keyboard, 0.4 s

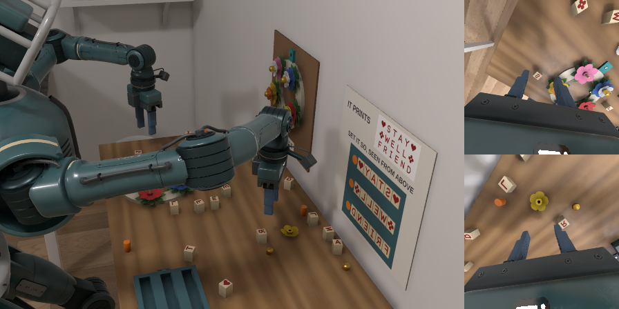R 100 676 1010, 1 100 0, -26 0 -96, 50. L -240 651 1358, 0 100 0, 65 0 -76, 50. Base. Camera 753, 1 48 88, 100 -1 0

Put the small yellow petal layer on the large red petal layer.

R> d38 f20 s16 e4 j1
